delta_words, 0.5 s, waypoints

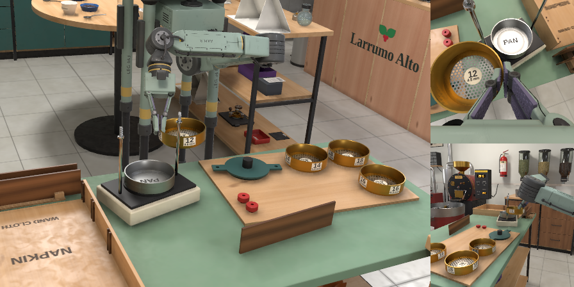R -100 653 1468, 8 79 -61, -99 0 -13, 4. Base. Camera 805, 3 42 90, 100 -8 0

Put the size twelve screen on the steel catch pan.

R left 86 down 4 near 69 tipaway 0 close 4
